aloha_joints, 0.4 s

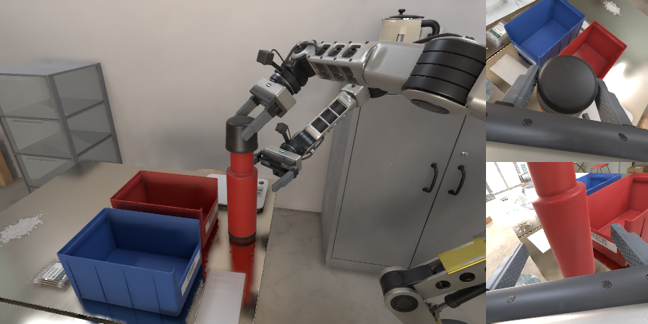R joints 82 41 -120 78 -127 -31 -149, 591 -103 145, 53 83 -17, 84 -54 0, 110. L joints 104 -21 -109 38 68 -85 91, 626 -51 302, 65 38 -66, 51 -86 0, 71. Torso joints 237. Camera 504 530 523, 18 -87 -46, -98 -20 0
[1.813, -0.365, -1.902, 0.665, 1.185, -1.479, 1.585, 0.65, 1.434, 0.711, -2.096, 1.353, -2.225, -0.547, -2.599, 1.00, 0.237]

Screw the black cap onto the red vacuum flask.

[1.806, -0.364, -1.904, 0.670, 1.180, -1.476, 1.592, 0.56, 1.434, 0.711, -2.096, 1.353, -2.225, -0.547, -2.599, 1.00, 0.238]
